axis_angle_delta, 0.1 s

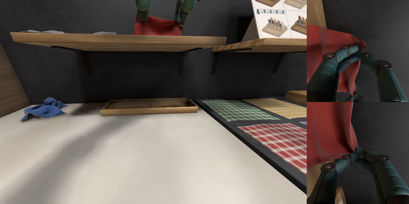R 779 -178 436, 97 0 -26, 26 0 97, 0, tips 0 -9 145, 12 1 146, -12 0 145. L 781 -11 436, 97 1 -26, 26 0 97, 0, tips 0 4 145, 12 -7 146, -12 -7 146. Base. Head -5 22. Camera 201 -8 250, 92 -8 -38, -9 -100 0

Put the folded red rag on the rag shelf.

right position: 0.5 0.0 -0.7; rotation: 0.01 -1.00 -0.03 0.9; thumb: 0.0 2.3 -1.3; index: 0.0 -1.8 -1.0; middle: 0.0 -1.6 -0.9
left position: 0.5 0.0 -0.7; rotation: -0.09 -1.00 0.00 1.0; thumb: 0.0 -2.3 -1.4; index: 0.0 1.8 -0.9; middle: 0.0 1.7 -0.9
base: 0.0 0.0 0.0
